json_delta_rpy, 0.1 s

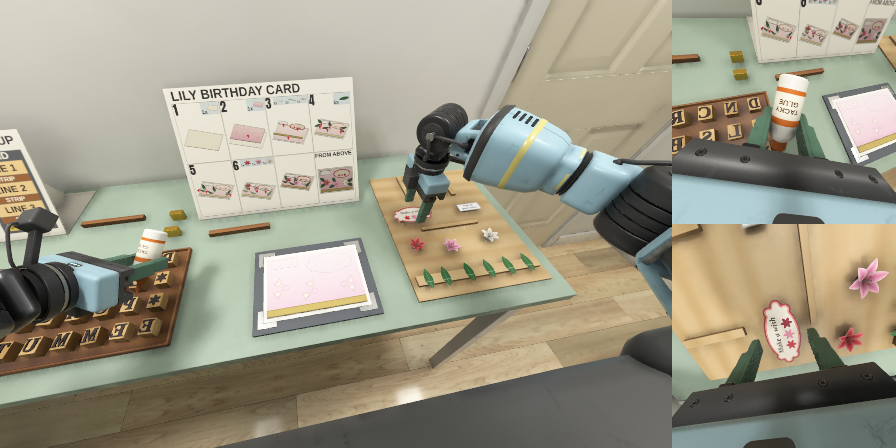R 595 -285 36, 0 0 -100, -100 0 0, 63. L 488 261 109, 67 -32 -66, -43 -90 0, 33. Base. Head -10 49. Camera 199 -14 479, 64 -12 -76, -18 -98 0

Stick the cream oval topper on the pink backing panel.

{"right": {"position": {"x": 0.4, "y": 0.2, "z": -5.0}}, "left": {"grip": 0.21}}
